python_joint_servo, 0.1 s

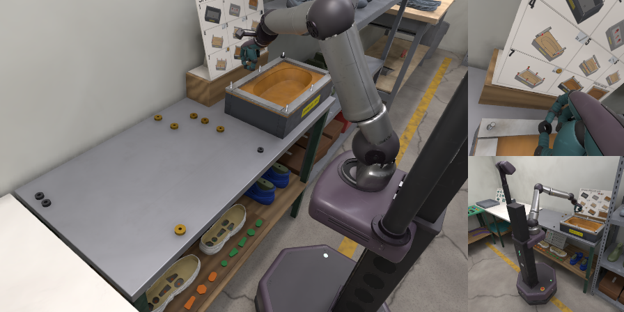R joints -17 33 -53 89 38 35 -17, 605 -201 988, 0 0 -100, 87 -50 0, 7, tips 18 31 106, 18 62 108, 7 44 65, -10 42 57, -22 41 52. Torso joints 601. Base. Camera 0 777 1509, 42 -65 -64, -81 -59 7
arm.servo_j([-0.296, 0.583, -0.920, 1.556, 0.667, 0.613, -0.297])
arm.gripper.move(0.007)
arm.move_thumb(0.018, 0.031, 0.106)
arm.move_index(0.018, 0.062, 0.108)
arm.move_middle(0.007, 0.044, 0.065)
arm.move_ring(-0.010, 0.042, 0.057)
arm.move_little(-0.022, 0.041, 0.052)
torso.move(0.601)
base.move(0.000, 0.000, 0.000)

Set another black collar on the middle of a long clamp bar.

arm.servo_j([-0.076, 0.636, -0.830, 1.442, 0.746, 0.659, -0.435])
arm.gripper.move(0.004)
arm.move_thumb(0.018, 0.032, 0.105)
arm.move_index(0.019, 0.058, 0.106)
arm.move_little(-0.021, 0.041, 0.052)
base.move(0.000, 0.000, -0.001)
